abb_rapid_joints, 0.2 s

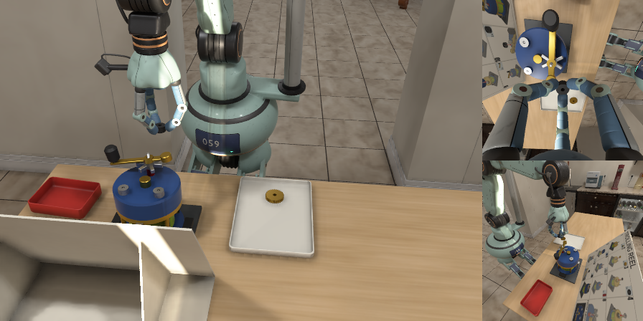R joints -3 14 78 -1 77 -159, 503 20 232, 0 -1 -100, -95 32 0, 17, tips 0 -16 146, 14 8 147, -16 9 146. Torso joints 158. Base. Camera 1197 334 661, -80 -18 -57, -22 98 0
MoveAbsJ [-2.7,14.1,78.0,-1.0,76.5,-158.6], vmax, fine, tool0;
g_MoveTo 17.3;
Set_thumb [0.0,-15.8,146.0];
Set_index [13.7,8.3,146.9];
Set_middle [-15.6,9.1,146.5];
Set_torso [157.9];
Set_base [0.0,0.0,0.0];

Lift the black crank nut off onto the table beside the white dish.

MoveAbsJ [-6.5,7.5,89.7,-1.8,71.7,-143.5], vmax, fine, tool0;
g_MoveTo 2.2;
Set_thumb [0.0,-7.0,142.1];
Set_index [0.7,2.2,139.9];
Set_middle [-2.6,2.1,139.5];
